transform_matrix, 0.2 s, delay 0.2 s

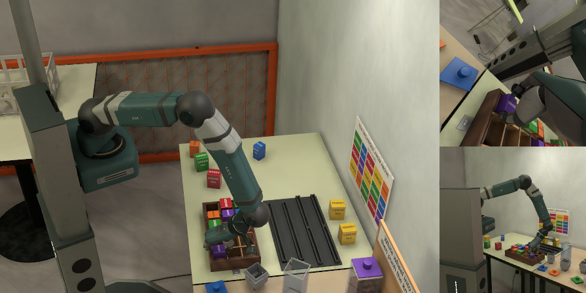R 295 -299 70, 14 23 -96, -84 54 1, 23, tips 14 20 124, 15 71 126, 7 44 66. Base. Camera -216 -1348 1356, 36 71 -60, 89 -46 -2
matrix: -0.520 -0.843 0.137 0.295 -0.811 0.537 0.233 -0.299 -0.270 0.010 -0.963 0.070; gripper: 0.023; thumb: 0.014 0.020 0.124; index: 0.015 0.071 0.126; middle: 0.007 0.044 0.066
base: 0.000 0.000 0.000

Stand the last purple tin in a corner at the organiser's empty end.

matrix: -0.518 -0.844 0.135 0.295 -0.813 0.536 0.230 -0.299 -0.267 0.010 -0.964 0.070; gripper: 0.020; middle: 0.007 0.044 0.067
